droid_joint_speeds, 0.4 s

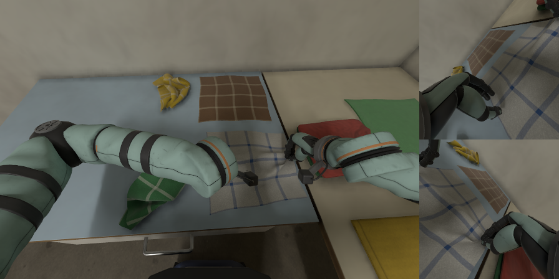R joints 40 70 -25 142 74 -101 92, 456 -218 161, 3 1 -100, 99 13 4, 0, tips 13 38 102, 18 43 105, 3 43 104. L joints 85 30 -68 124 91 -139 152, 444 -11 156, 1 0 -100, -100 1 -1, 24, tips 13 -21 105, 18 -58 106, 3 -58 105. Torso joints 127. Base. Head 0 38. Camera 228 -1 566, 58 0 -82, 0 -100 0

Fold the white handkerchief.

[0.00, 0.00, 0.00, 0.00, 0.00, 0.00, 0.00, 1.00, 0.000, 0.000, 0.000, 0.000, 0.000, 0.000, 0.000, 0.000, 0.000, -0.04, -0.02, -0.01, -0.03, -0.07, 0.02, -0.04, 0.52, 0.000, 0.022, 0.000, -0.001, -0.022, 0.000, -0.002, -0.024, 0.000, 0.000, 0.000, 0.000, 0.000, 0.00, 0.00]
